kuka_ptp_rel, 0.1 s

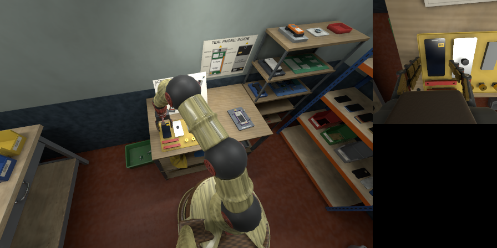R joints -26 39 25 80 1 36 18, 607 285 66, -1 1 -100, 12 -99 -1, 80. Torso joints 288. Base. Camera 49 188 966, 53 -6 -84, -11 -99 0

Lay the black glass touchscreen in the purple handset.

PTP_REL {A1 0.03, A2 0.50, A3 0.26, A4 -0.15, A5 0.02, A6 -0.60, A7 -0.05}
